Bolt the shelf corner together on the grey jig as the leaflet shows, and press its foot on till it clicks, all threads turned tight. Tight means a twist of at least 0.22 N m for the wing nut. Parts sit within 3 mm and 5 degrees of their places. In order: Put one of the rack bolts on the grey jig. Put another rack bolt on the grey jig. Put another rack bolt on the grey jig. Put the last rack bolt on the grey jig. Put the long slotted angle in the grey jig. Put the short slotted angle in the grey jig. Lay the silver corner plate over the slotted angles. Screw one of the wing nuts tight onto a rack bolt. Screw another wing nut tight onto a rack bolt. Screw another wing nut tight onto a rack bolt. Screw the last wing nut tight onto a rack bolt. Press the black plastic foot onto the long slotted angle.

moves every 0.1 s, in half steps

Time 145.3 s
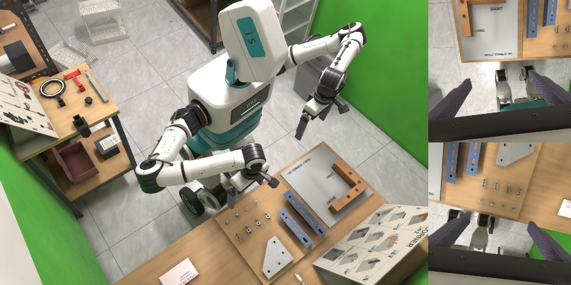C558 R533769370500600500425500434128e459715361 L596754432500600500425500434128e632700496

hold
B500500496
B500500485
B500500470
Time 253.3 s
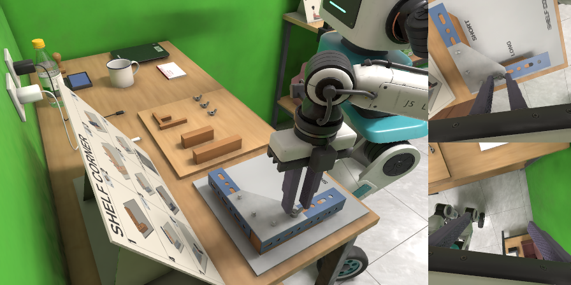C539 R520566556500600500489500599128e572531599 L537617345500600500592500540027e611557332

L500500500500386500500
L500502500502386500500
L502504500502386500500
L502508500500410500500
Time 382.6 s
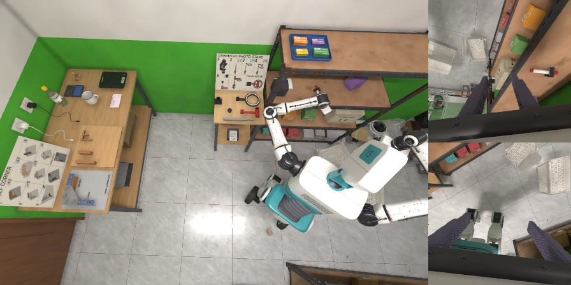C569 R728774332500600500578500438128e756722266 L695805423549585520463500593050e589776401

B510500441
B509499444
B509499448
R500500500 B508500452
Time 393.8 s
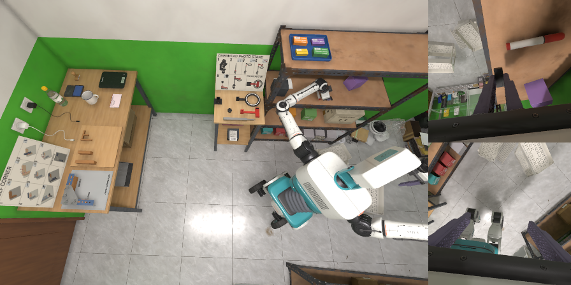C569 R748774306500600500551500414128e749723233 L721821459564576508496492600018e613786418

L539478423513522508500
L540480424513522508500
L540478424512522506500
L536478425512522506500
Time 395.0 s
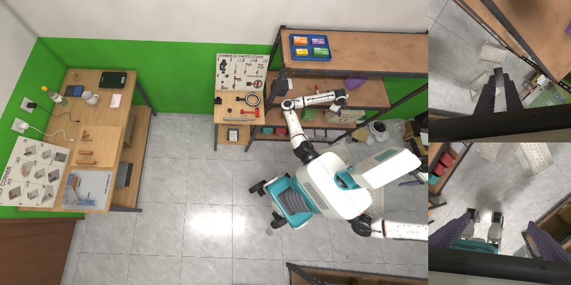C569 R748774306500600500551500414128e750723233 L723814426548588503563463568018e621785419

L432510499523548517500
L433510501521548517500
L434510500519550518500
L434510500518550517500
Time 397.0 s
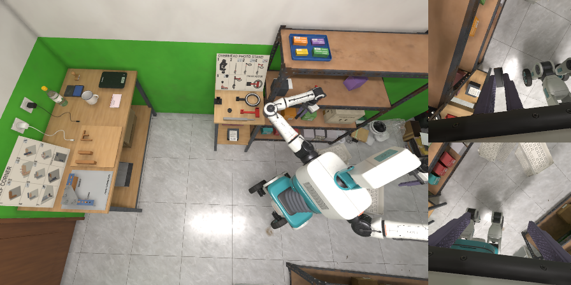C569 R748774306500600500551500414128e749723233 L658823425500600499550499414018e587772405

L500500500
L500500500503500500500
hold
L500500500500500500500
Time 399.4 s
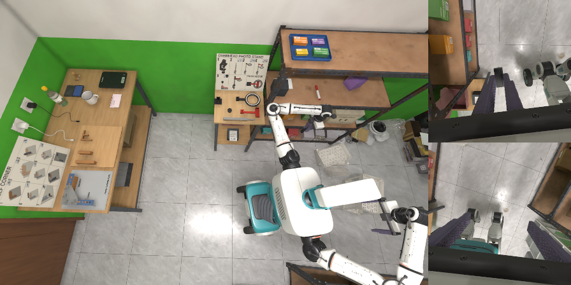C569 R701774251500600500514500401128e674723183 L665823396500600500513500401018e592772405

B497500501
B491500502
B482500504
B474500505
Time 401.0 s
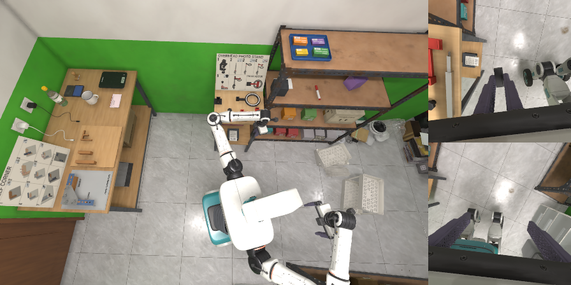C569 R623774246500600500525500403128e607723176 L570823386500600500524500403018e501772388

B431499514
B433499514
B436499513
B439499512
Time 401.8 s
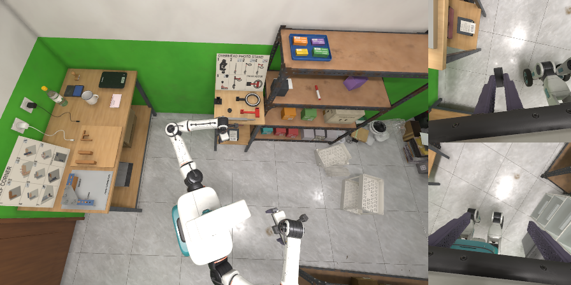C569 R574774239500600500532500405128e562723167 L510823374500600500531500405018e440772370

B466500507
B473500505
B481500504
B488500503
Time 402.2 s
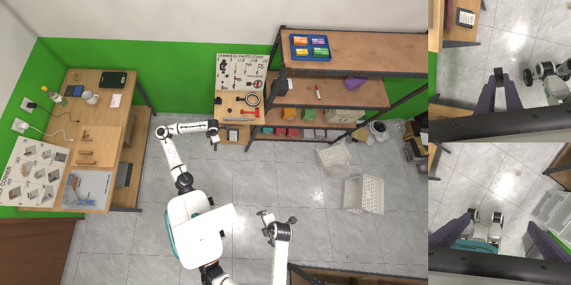C569 R563774237500600500534500406128e551723165 L498823371500600500533500406018e426772365

hold
hold
hold
hold
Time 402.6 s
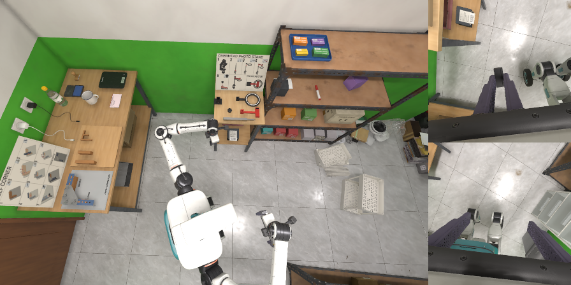C569 R563774237500600500534500406128e550723164 L498823371500600500533500406018e424772365

hold
hold
B499500504
B496500512
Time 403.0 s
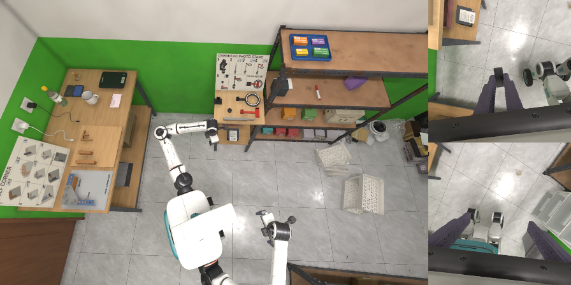C569 R563774237500600500535500406128e550723165 L496823371500600500534500406018e424772365

B493500520
L497500500 B491500528
B488500536
R501500502 L498500501 B486499544
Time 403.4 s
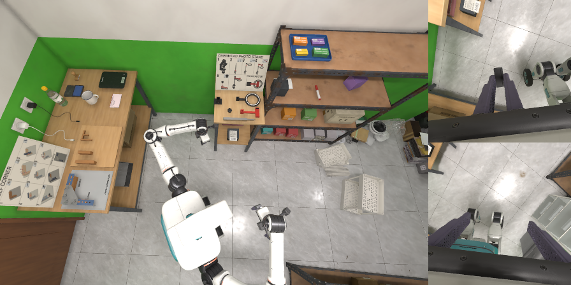C569 R558774245500600500543500410128e552723171 L479823372500600500542500409018e409772359

B484499550
R498500501 B481499556
B479499562
L497500500 B478499568
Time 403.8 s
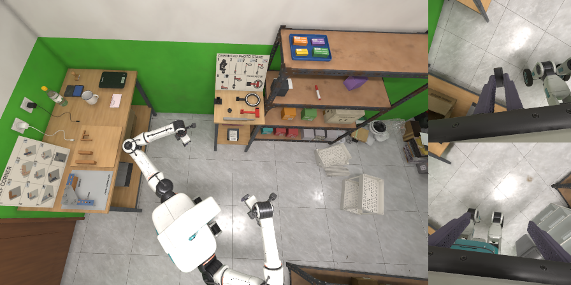C569 R546774258500600500559500419128e554723183 L446823368500600500558500419018e381772344

B477498572
B476498575
B475498578
B474498580
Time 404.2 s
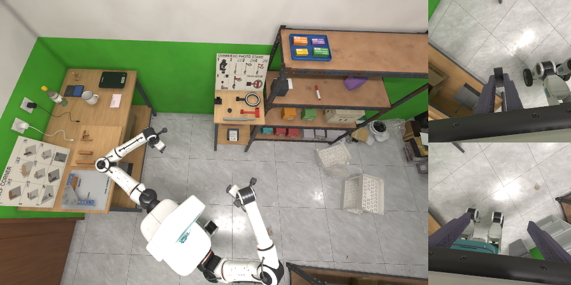C569 R529774271500600500576500435128e554723200 L405823355500600500575500434018e349772317

B473498582
B473498582
R500500500 B474498581
B475498579
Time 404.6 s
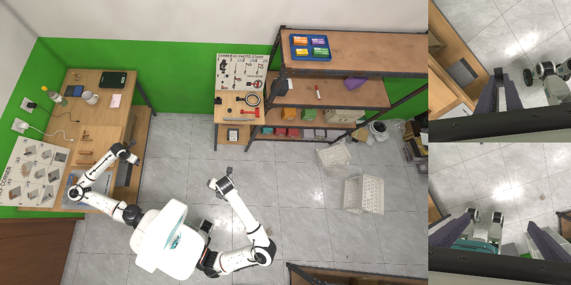C569 R507774281500600500590500456128e549723218 L366823331500600500589500455018e321772280

B475498577
B476498574
B477499570
B479499565
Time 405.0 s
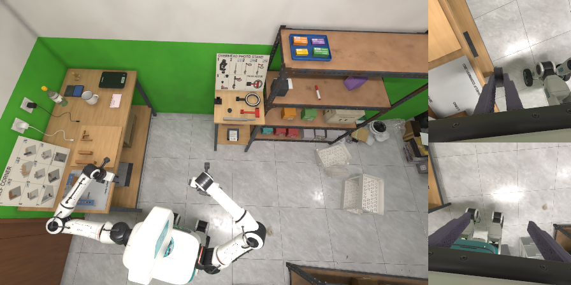C569 R486774284500600500597500477128e541723233 L338823301500600500597500476018e305772241

B481499560
B482499554
B484499547
R502500499 B487500540
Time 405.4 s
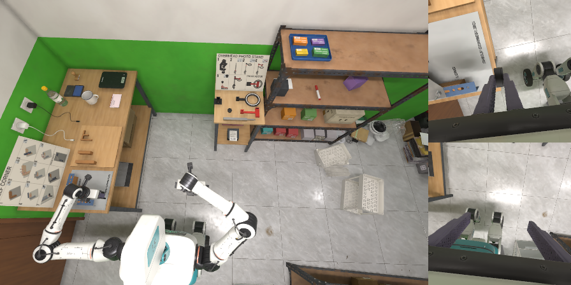C569 R471774283500600500600500493128e533723242 L322823277500600500600500492018e299772210

L501500502 B490500533
B492500525
L501500502 B495500516
R503500500 B497500508
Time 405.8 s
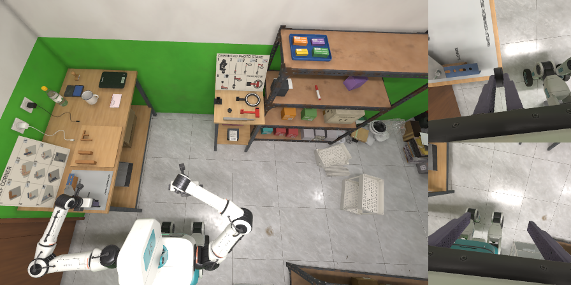C569 R465774282500600500600500500128e529723246 L317823266500600500600500499018e298772196

L502500503
L501500502
hold
hold
L500502500
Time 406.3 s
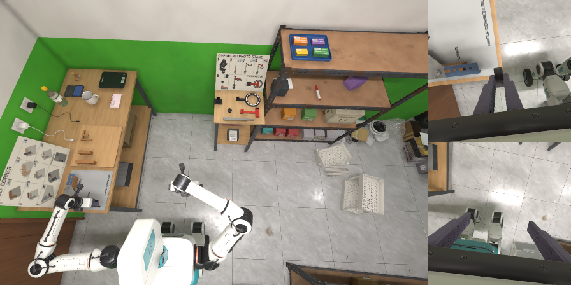C569 R465774283500600500600500500128e529723246 L317823267500600500600500499018e297772196

L500510500
L500522503
L499540506498502501500
L496558508
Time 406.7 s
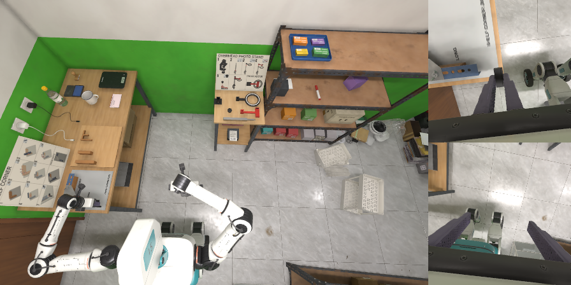C569 R465774282500600500600500500128e529723246 L317828267500600499600500498018e297772196

L492566509500502500500
L485564507
L478550504
L472534503
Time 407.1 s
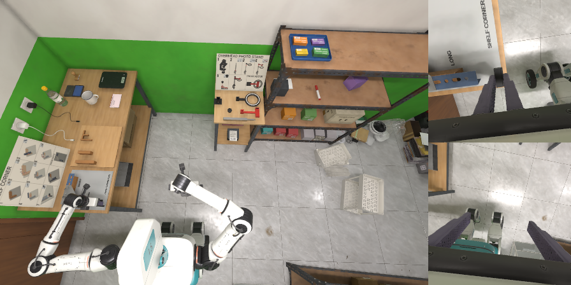C569 R465774283500600500600500500128e529723246 L314841269500600499600500497018e298772196

L471518502
L477508500
L486502501
L491500502
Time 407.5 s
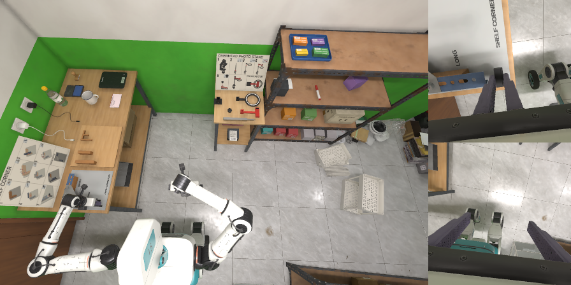C569 R465774282500600500600500500128e529723246 L309844269500600499600500497018e298771195

L496500501
hold
hold
L497500500
L493500500498502501500
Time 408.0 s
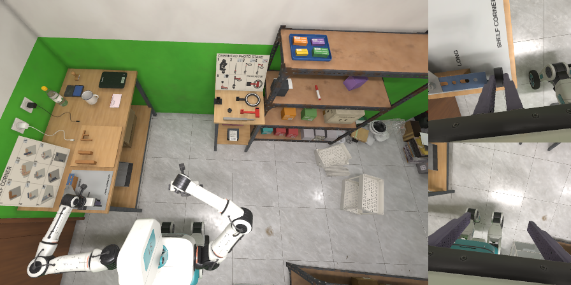C569 R465774283500600500600500500128e529723246 L308844269500600499600500497018e298771195

L484500499
L478500501
L476500501
L478500501
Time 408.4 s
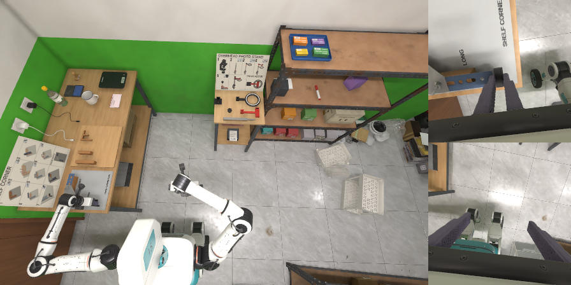C569 R465774283500600500600500500128e529723246 L304844269500600498600500496018e298771195

L486500501
L490500500
L493498500
hold
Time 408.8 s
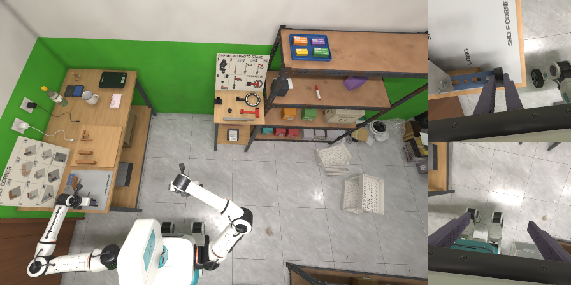C569 R465774283500600500600500500128e529723246 L301844269499600498600501496018e298771195

hold
hold
L496500501
L488500501
L483500501500500503500
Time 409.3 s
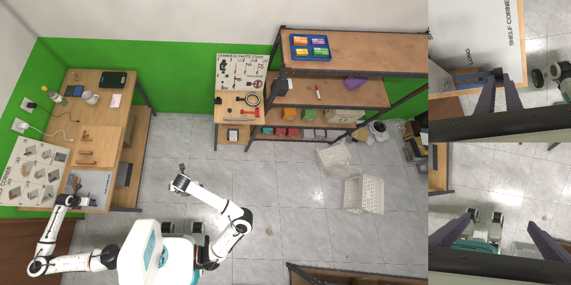C569 R465774283500600500600500500128e529723246 L300844269500600499600500496018e298771195

L483500501501500504500
L478500501500500507500
L474500502502500509500
L473500501
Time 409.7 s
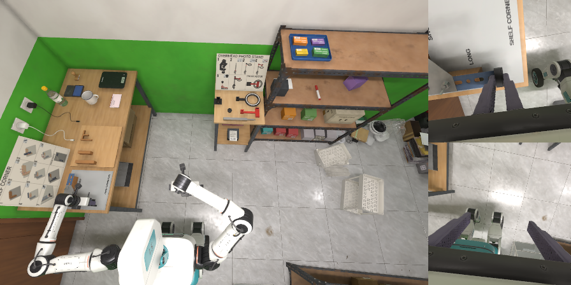C569 R466774282500600500600500500128e529723246 L300844269500600498600500495018e298771196

hold
hold
L484500502
L493500500501498504500
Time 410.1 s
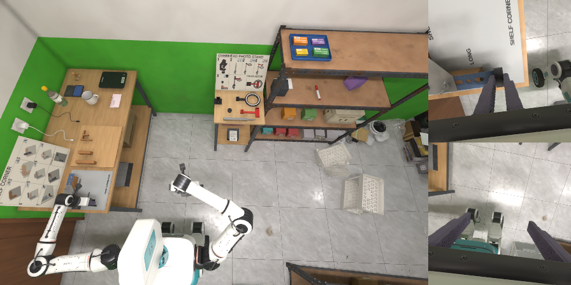C569 R466774282500600500600500500128e529723246 L299844269499600498600501496018e298771195

L500500500501500502500
L507500500500500500500
L507500500
L507500500502500499500
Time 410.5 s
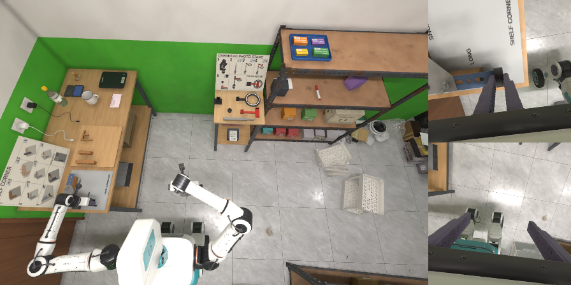C569 R465774283500600500600500500128e529723246 L300844269499600498600501496018e297771195

hold
hold
L504500499
L500500500500500497516
hold
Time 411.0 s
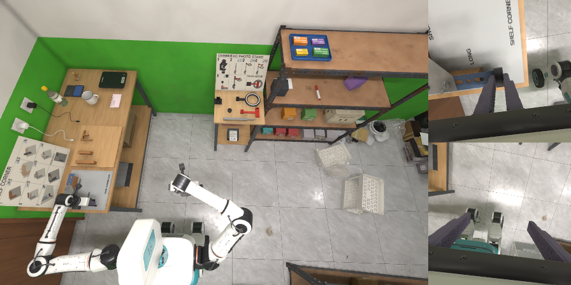C569 R465774283500600500600500500128e529723246 L300844269499600498600500496018e298771195

hold
hold
hold
hold
L500498500
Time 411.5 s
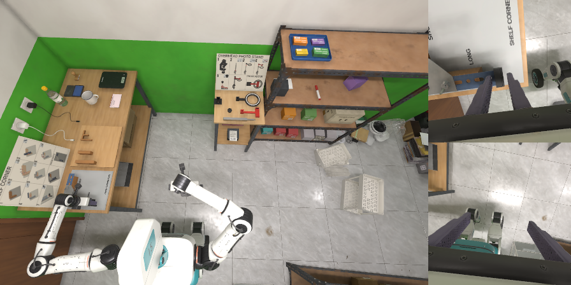C569 R465774283500600500600500500128e529723246 L300844269500600499600500496034e298771195

L500494500
L500488500
L500476500
L503464500
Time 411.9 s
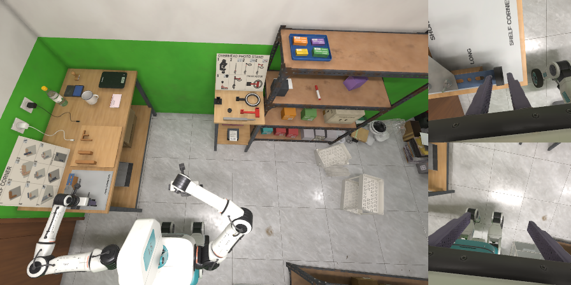C569 R465774283500600500600500500128e529723246 L300841269500600499600500496034e298771195

L507448500
L513434500
L518424501
L523418500
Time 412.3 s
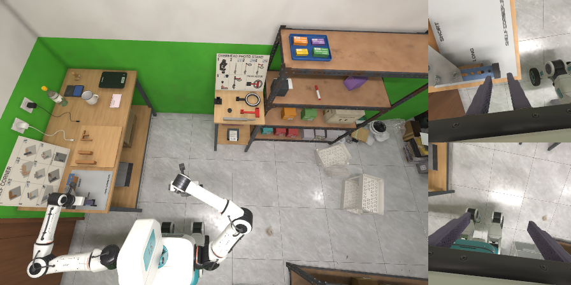C569 R465774283500600500600500500128e529723246 L302827269500600499600500496034e298771196

L524414499
L523418497
L516442498
Re500500500 L510466500e501496517
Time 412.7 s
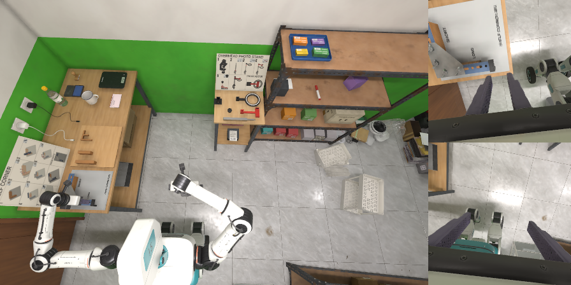C569 R466774283500600500600500500128e529723246 L307810269500600499600500496034e297774202

L506478501e504484505
L507480500e504476502
L507476500e503478500
L508478501e502480503
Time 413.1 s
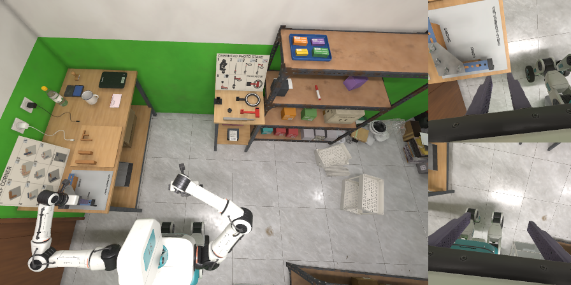C569 R465774283500600500600500500128e529723246 L308805269500600498600500496034e297769203

L507478502e502480503
L506480501e503480500
L503488500e502490499
Le501496502
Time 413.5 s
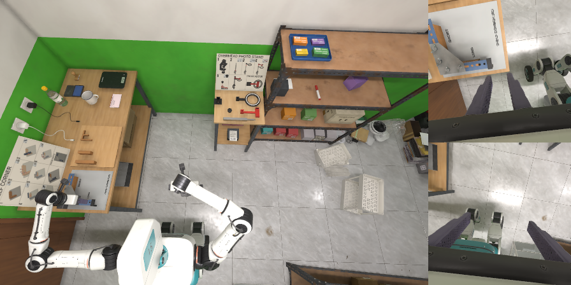C569 R466774283500600500600500500128e529723246 L310801269500600499600500496034e298766203

hold
hold
hold
hold
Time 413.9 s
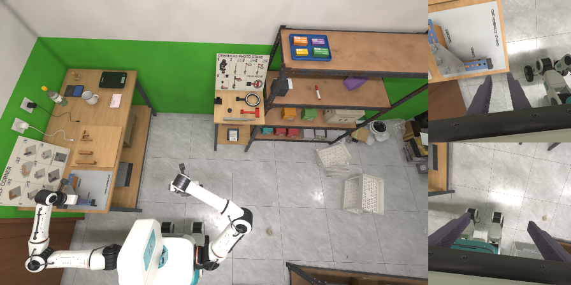C569 R465774283500600500600500500128e529723246 L310801269500600499600500496034e298766203

hold
hold
hold
hold
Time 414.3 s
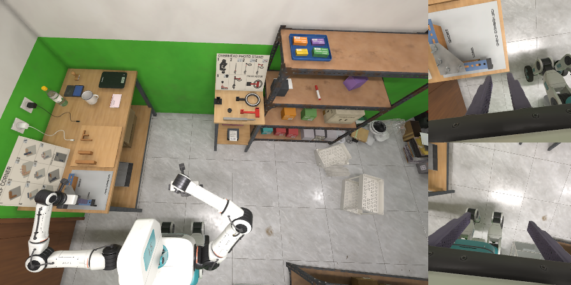C569 R465774283500600500600500500128e529723246 L310801269500600499600500496034e298766203

done
